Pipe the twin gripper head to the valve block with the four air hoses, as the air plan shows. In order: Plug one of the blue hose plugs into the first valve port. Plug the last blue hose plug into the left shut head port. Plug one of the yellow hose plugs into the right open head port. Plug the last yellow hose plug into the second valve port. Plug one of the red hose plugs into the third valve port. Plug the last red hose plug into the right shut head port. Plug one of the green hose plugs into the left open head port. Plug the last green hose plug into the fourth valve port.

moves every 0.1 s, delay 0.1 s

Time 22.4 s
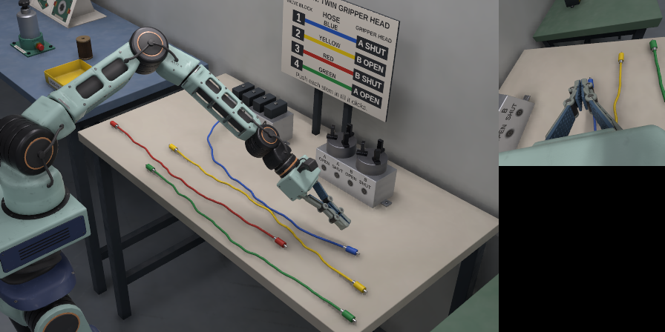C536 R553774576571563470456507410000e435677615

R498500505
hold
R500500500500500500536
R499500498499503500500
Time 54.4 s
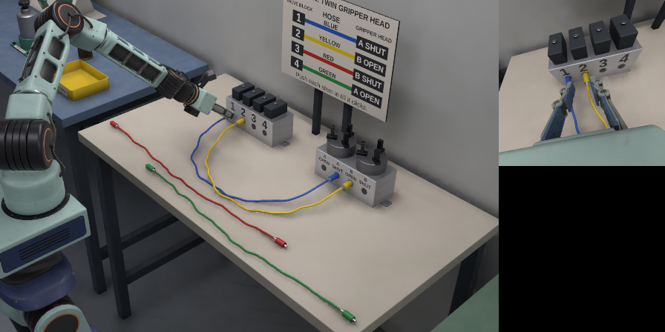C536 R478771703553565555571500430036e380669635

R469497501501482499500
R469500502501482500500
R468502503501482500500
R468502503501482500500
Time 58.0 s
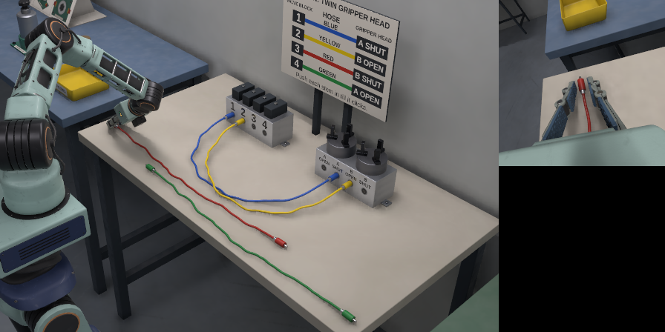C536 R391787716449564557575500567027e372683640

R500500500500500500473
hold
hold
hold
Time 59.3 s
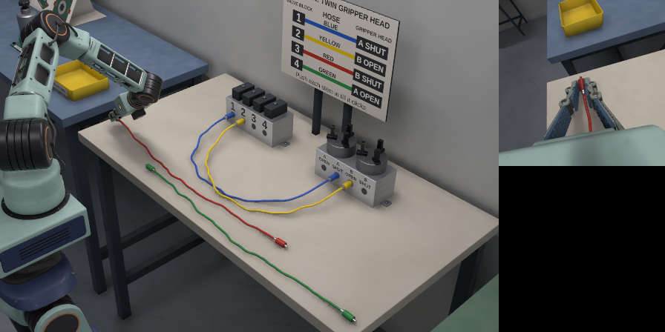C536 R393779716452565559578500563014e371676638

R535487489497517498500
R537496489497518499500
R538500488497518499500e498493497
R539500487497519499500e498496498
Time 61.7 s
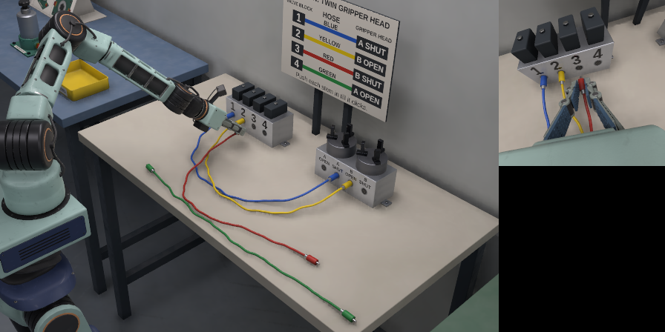C536 R489779692557565550566500425014e382679638

R502500503
hold
hold
R502501502
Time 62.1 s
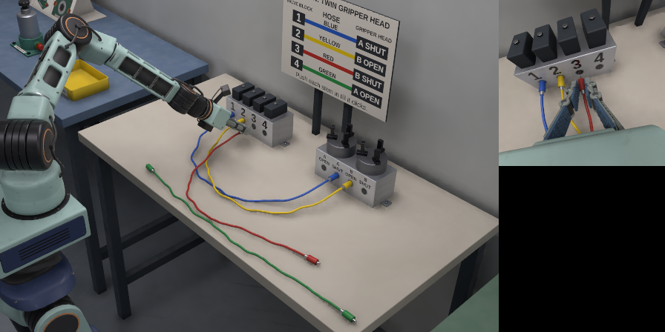C536 R491780694557565550566500425014e385680639

R504501504
R505500505
R505500505
R505500505500499500500
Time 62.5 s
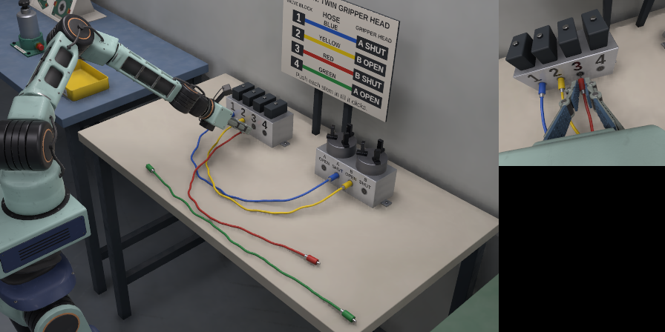C536 R492780695557565550566500425014e386681639

R505500504
R505499505
R506499506
R507499507
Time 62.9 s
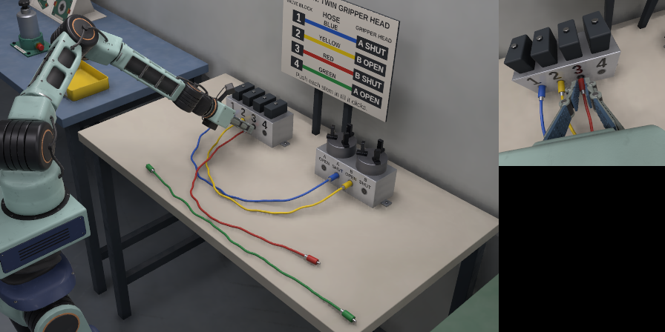C536 R494780697557565550566500425014e389681638

R507499508
R508499508
R509499509
hold
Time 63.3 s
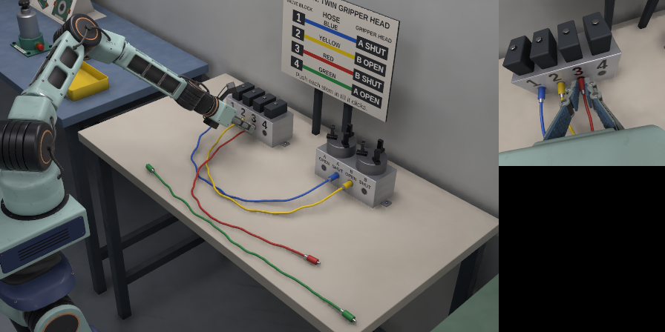C536 R495780698557566550566500425014e392680638

R506499507
hold
hold
R504499505
R502500503
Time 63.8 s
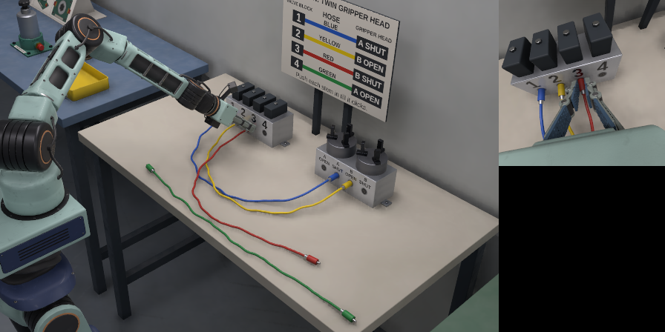C536 R496780698556566550566500425014e393680637

R500500502
R499500501
hold
hold
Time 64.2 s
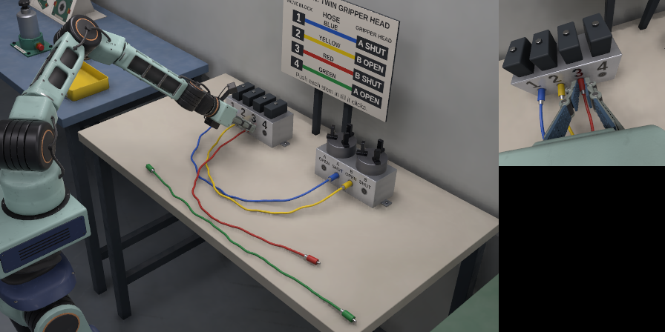C536 R496780698557565550566500425014e391681638

hold
hold
R499500500500500500522
hold
hold
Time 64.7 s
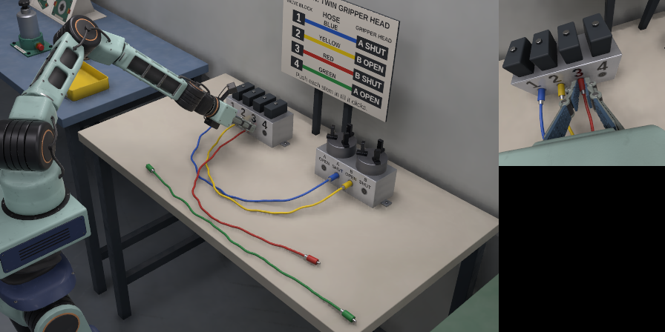C536 R495780698557565550566500425017e390681638

hold
hold
R500500500
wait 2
R495491495
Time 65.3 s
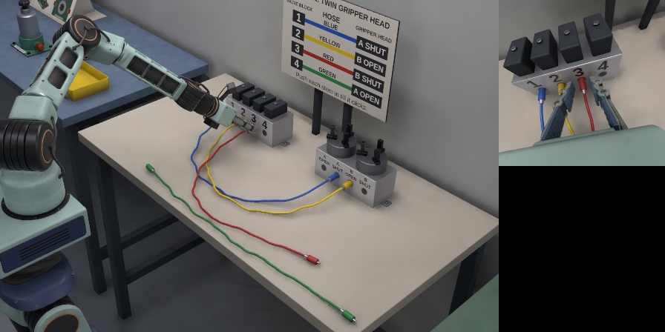C536 R495780698557565550566500425036e390681638

R490482488
R488476477500502500500
R491476466499505501500
R499484458498510502500
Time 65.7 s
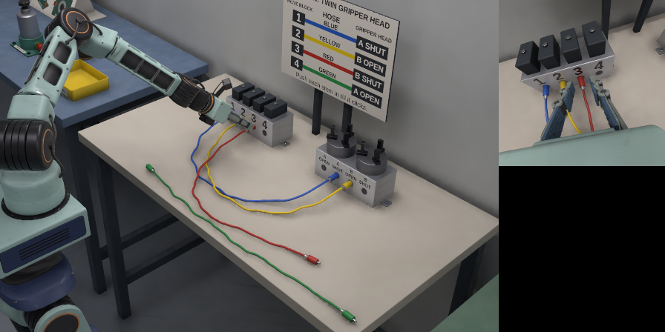C536 R492773692558565550565500424036e385674637

R508493452498514503500
R513499449498517503500
R514501449498517503500
R514502450498518503500
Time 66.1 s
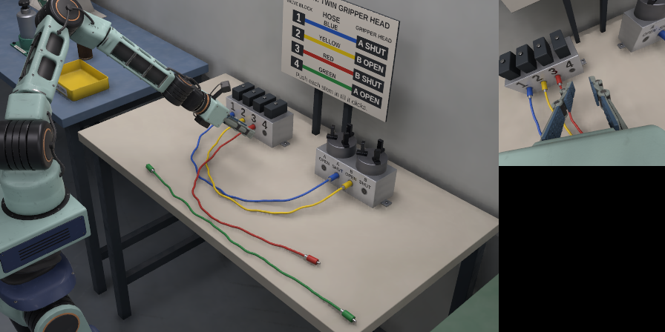C536 R494769672563568537550500413036e383665633

R514501450498518503500
R514501449499517502500
R514501450499517502500
R514502450499518502500
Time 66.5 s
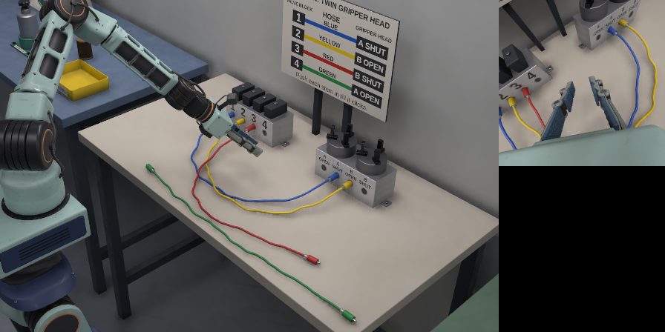C536 R500769650568571519526501403036e387661631

R514501451500517501500
R514501449500517500500
R513501450499517499500
R514501451499517499500
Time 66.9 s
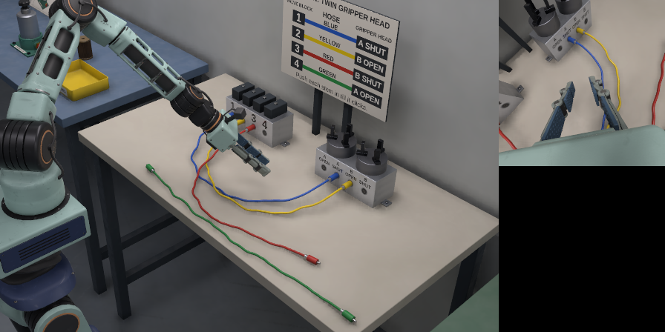C536 R506770628569572500500501400036e394659629

R514501450499518499500
R513501450499517498500
R513501451499517497500
R514501450499518497500
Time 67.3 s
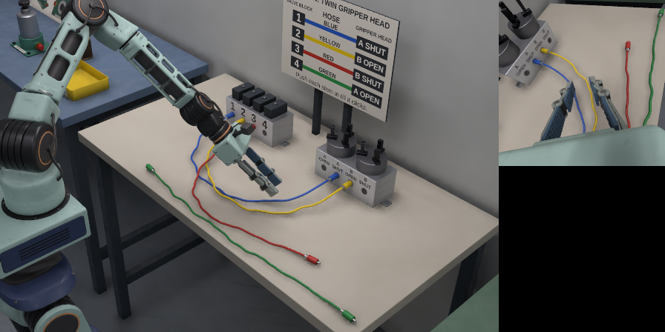C536 R512771606568571482474500403036e400661628

R514501451499517497500
R513502449498517497500
R513502450498516496500
R514508457498512497500
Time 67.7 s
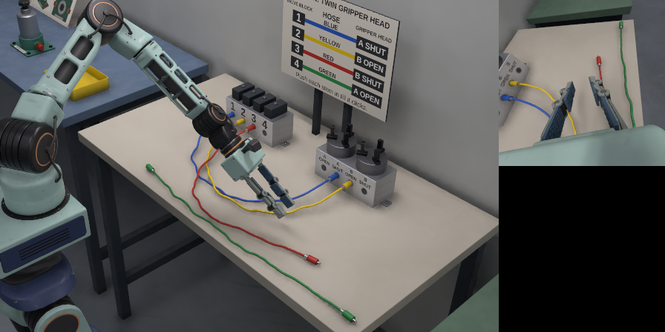C536 R518771584564568463450500413036e409666627

R513513464498508498500
R511517475499505499500
R507516487
R503510496
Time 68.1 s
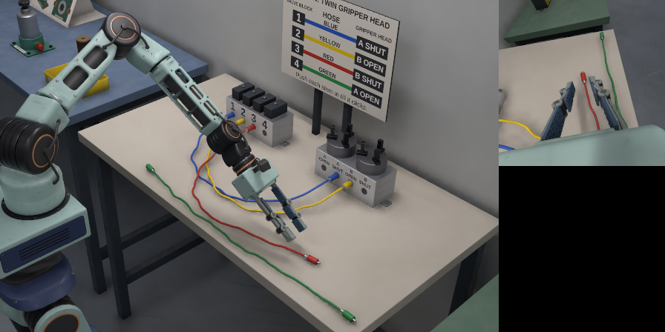C536 R524776568560565453438500421036e419675626

hold
hold
R500500500
hold
